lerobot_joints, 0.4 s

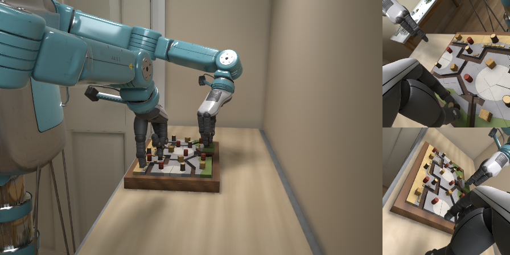R joints 78 59 -94 126 68 -44 8, 381 -139 112, 0 0 -100, 45 89 0, 39, tips 15 9 125, 15 84 126, 6 43 74. L joints 79 12 -84 44 113 -81 -92, 521 73 88, 0 2 -100, 48 88 2, 2, tips 15 -33 125, 16 -57 126, 7 -44 70. Torso joints 375. Base. Camera 421 -944 377, 5 97 -24, 100 -5 2
{"right_j1.pos": 78.0, "right_j2.pos": 58.7, "right_j3.pos": -93.8, "right_j4.pos": 125.5, "right_j5.pos": 67.5, "right_j6.pos": -43.8, "right_j7.pos": 7.5, "right_grip.pos": 41, "right_thumb_x.pos": 15.1, "right_thumb_y.pos": 9.3, "right_thumb_z.pos": 124.5, "right_index_x.pos": 15.1, "right_index_y.pos": 84.1, "right_index_z.pos": 125.6, "right_middle_x.pos": 6.0, "right_middle_y.pos": 43.3, "right_middle_z.pos": 74.0, "left_j1.pos": 78.6, "left_j2.pos": 12.2, "left_j3.pos": -83.5, "left_j4.pos": 44.5, "left_j5.pos": 113.4, "left_j6.pos": -81.0, "left_j7.pos": -92.1, "left_grip.pos": 2, "left_thumb_x.pos": 15.2, "left_thumb_y.pos": -33.3, "left_thumb_z.pos": 124.6, "left_index_x.pos": 15.9, "left_index_y.pos": -56.6, "left_index_z.pos": 126.0, "left_middle_x.pos": 6.5, "left_middle_y.pos": -43.5, "left_middle_z.pos": 69.6, "t1.pos": 374.7, "forward.pos": 0.0, "left.pos": 0.0, "turn_left.pos": 0.0}

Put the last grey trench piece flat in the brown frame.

{"right_j1.pos": 78.1, "right_j2.pos": 58.7, "right_j3.pos": -93.8, "right_j4.pos": 125.6, "right_j5.pos": 67.6, "right_j6.pos": -43.9, "right_j7.pos": 7.5, "right_grip.pos": 41, "right_thumb_x.pos": 15.1, "right_thumb_y.pos": 9.0, "right_thumb_z.pos": 124.5, "right_index_x.pos": 15.1, "right_index_y.pos": 84.3, "right_index_z.pos": 125.6, "right_middle_x.pos": 5.8, "right_middle_y.pos": 43.5, "right_middle_z.pos": 73.6, "left_j1.pos": 79.7, "left_j2.pos": 12.4, "left_j3.pos": -86.2, "left_j4.pos": 45.2, "left_j5.pos": 114.8, "left_j6.pos": -79.7, "left_j7.pos": -92.3, "left_grip.pos": 0, "left_thumb_x.pos": 15.1, "left_thumb_y.pos": -36.6, "left_thumb_z.pos": 123.8, "left_index_x.pos": 16.0, "left_index_y.pos": -52.6, "left_index_z.pos": 124.7, "left_middle_x.pos": 6.5, "left_middle_y.pos": -43.4, "left_middle_z.pos": 70.2, "t1.pos": 373.9, "forward.pos": 0.0, "left.pos": 0.0, "turn_left.pos": 0.0}
